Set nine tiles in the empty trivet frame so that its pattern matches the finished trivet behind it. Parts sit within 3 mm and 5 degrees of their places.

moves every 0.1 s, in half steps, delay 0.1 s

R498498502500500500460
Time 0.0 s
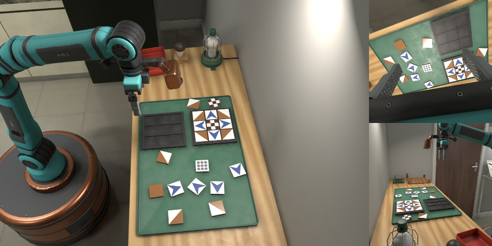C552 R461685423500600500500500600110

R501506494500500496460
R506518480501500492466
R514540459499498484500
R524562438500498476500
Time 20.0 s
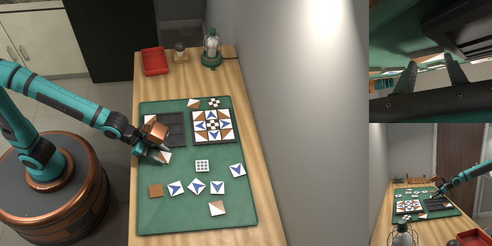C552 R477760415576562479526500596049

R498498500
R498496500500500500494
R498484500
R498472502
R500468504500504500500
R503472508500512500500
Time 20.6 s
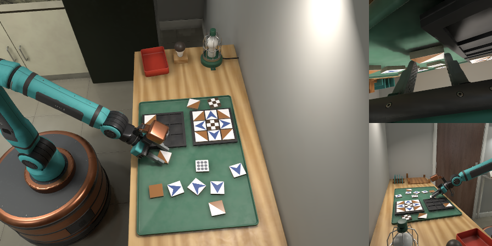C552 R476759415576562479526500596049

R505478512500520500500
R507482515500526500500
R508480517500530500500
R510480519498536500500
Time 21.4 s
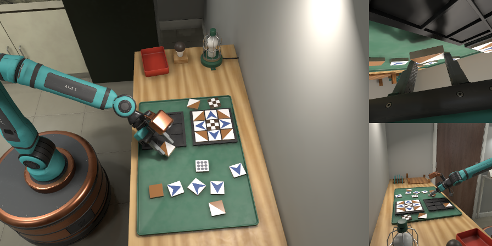C552 R480753420565562456556500583049

R514492527500550500500
R514494527498548500500
R514494527498548500500
R514496527500548500500
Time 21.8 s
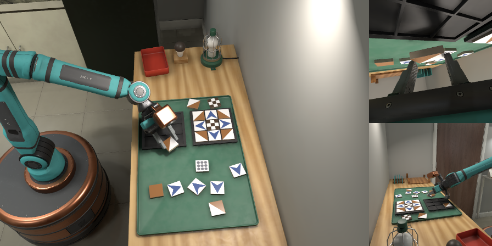C552 R482751425550562439577500563049

R512498527500548500500
R512500527500548500500
R512502527500548500500
R514508525500546502500
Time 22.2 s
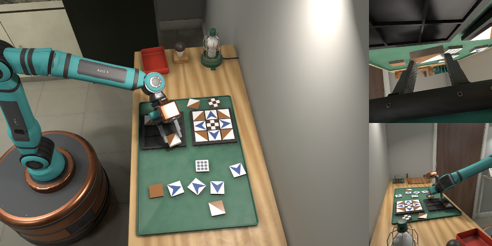C552 R485751429531561427592500539049

R512512523500542502500
R508512519500534502500
R505510514500524500500
R501504508500514500500
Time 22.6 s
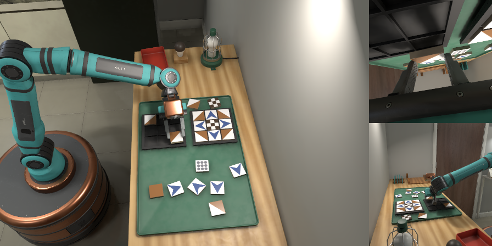C552 R487753434511562422599500514049

hold
hold
hold
R498504498
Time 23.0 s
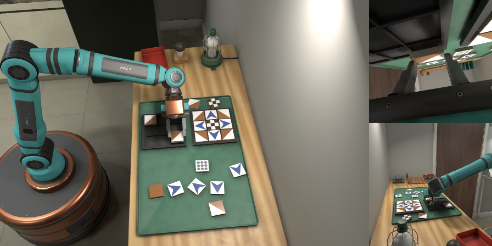C552 R488754435506562422600500508049

R498510498
R498512498
R498510498
R498508498
